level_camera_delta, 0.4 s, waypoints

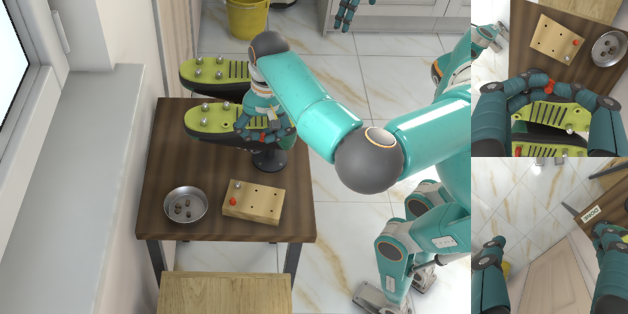R 313 711 1063, 0 100 0, -65 0 -76, 126, tips 0 -75 146, 12 74 147, -12 74 147. L 62 782 696, 0 100 0, -99 -1 -17, 5, tips 0 13 129, 12 -9 131, -12 -9 131. Base. Camera 971, 0 77 64, 100 -1 0

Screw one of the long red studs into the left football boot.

R500500501 L529491584500425500495t500493496i500507496m500506496 B500500500
